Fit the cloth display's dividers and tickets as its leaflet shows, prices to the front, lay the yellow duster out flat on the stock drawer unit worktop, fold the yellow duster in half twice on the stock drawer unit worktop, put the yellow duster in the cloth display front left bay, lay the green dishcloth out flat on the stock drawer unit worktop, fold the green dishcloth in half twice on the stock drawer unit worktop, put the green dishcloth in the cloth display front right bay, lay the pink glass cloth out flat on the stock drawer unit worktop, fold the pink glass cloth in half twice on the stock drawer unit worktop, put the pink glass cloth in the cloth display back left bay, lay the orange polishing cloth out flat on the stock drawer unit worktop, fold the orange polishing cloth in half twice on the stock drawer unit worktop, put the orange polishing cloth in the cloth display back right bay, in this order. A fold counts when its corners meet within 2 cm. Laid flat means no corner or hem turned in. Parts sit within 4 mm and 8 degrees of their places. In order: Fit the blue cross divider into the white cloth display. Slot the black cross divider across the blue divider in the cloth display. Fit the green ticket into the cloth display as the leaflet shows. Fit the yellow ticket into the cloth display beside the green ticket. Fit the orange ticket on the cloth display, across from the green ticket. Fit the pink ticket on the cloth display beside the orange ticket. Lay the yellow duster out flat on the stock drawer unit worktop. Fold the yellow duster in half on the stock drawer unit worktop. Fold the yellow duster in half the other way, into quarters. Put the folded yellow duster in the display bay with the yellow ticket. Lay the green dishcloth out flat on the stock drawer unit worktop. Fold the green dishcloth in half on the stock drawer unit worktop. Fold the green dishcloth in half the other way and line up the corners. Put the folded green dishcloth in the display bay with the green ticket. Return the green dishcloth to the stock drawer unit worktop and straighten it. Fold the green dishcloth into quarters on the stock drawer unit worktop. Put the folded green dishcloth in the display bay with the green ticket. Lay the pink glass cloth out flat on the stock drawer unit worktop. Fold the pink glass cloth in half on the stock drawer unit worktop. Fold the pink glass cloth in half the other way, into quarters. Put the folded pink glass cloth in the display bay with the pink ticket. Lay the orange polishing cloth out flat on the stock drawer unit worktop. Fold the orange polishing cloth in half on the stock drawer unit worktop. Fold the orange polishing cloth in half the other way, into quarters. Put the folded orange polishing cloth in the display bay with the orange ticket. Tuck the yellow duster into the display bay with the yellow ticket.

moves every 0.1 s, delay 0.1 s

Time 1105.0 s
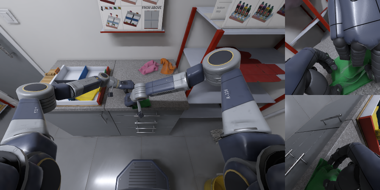C552 R487646345529586542405531502032t515524625i524570626m506571625r490540566l478539559e563551317 L484647368533594507408534481032t515477624i524430625m506430625r490459566l479461560e407574303 E500552

R498482498e499488499 L498482498
R498482498e499488499 L498482498
R498484498e500491499 L498484499
R500491499e500495499 L500491499
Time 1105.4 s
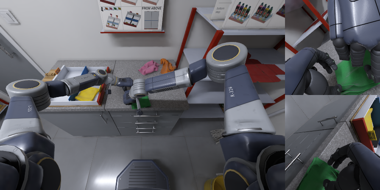C552 R486640345529586542405531502032t515523625i524570626m506571625r490540566l478539559e563547317 L483641368533594507408534481032t515477625i524430625m506430625r490459566l478461560e405570302 E500552

Re500499499
hold
L500499499
hold
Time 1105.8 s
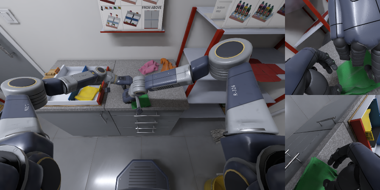C552 R486637345529586542405531502032t515523625i524570626m506571625r490540566l478539559e563545316 L483638368533594507408534481032t515477625i524430625m506430625r490459566l478461560e405568302 E500552

hold
R504499500499502503500t500501500i500499500m500499500 L497499497500498500500i500499500m500499500
R508498501498504506500t500502500i500498500m500497500 L493498496501496499500t500502500i500498500m500498500
R513498502497506509500t501506499i500497499m500498499 L489497495501494498500
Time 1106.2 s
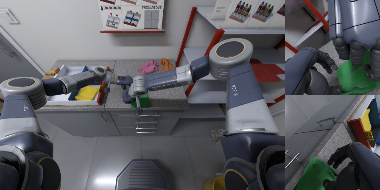C552 R487637346527587540404528504031t515524625i524570626m506570625r490540566l478539559e566546316 L481638367533594507408534479033t515477625i524429625m506429626r490459566l478461560e402568301 E500552

R515498502496507511500t500503500i500497500m500497500 L487496494500493498500t500503500i500498500m500498500
R516497502495508512500t500505499i500498500 L485496494500492498500
R516498502495508512500t501509498i500495499m500496499r500500497l501500498 L485496493501492498500t500503500i500497500m500497500
R516499502496508512500t500501500i500499500m500499500r500501500l501500500 L486497491501492498500
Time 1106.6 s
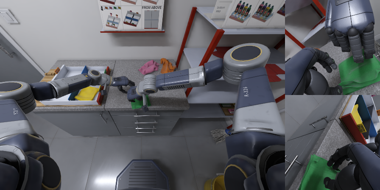C552 R493637347516593532402513513023t515529624i524566625m506567625r490540566l478539559e579549313 L475637365535593512412537470038t515480624i524427625m506427626r490459566l478461560e395568294 E500552

R515500503496508512500t500505499i500497499m500497499r500500499l500500499e526510490 L488499489502492497500t500503500i500497500m500497500
R513502504496508513500t499497501i500499501m500499501r500500502l500500502e524512490 L492501486502491496500i500498500m500498500
R512503504497508513500t500501500i500499500m500499500r500500501l500500501 L494503482503489495500t500503500i500497500m500497500
R512504505497508513500t501507498i499496499m500496499r500500498l500500499 L495504479503489495500t500503500i500497500m500497500
